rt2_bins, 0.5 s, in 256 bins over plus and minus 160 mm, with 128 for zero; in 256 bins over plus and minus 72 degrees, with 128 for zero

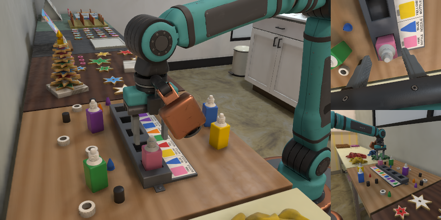R 678 265 111, 0 0 -100, -97 -23 0, 56. Base. Camera 717 821 454, -11 -89 -44, -99 12 2

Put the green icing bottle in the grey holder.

0 196 143 145 128 128 144 117 128 128 128
